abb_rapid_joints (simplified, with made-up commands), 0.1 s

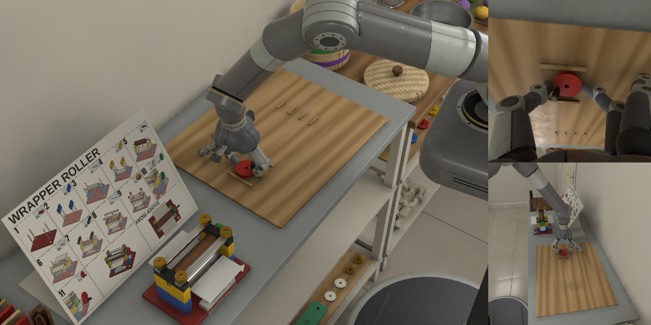R joints -34 62 -25 92 11 42 1, 602 103 31, -4 -19 -98, 99 -16 -1, 49, tips 0 -42 175, 30 118 163, 0 30 176, -30 119 162. Torso joints 912. Base. Camera -47 1265 1397, 34 -61 -71, -88 -47 -2
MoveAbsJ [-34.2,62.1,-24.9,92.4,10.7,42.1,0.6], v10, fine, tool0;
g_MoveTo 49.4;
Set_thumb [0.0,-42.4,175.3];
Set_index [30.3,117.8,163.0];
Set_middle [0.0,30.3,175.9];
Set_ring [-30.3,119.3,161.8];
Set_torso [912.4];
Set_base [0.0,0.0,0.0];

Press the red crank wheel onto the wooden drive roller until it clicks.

MoveAbsJ [-34.7,62.0,-25.4,92.7,10.6,41.7,1.2], v20, fine, tool0;
g_MoveTo 33.8;
Set_thumb [0.0,-25.2,172.4];
Set_index [30.3,109.8,169.0];
Set_middle [0.0,15.2,172.2];
Set_ring [-30.3,111.3,167.8];
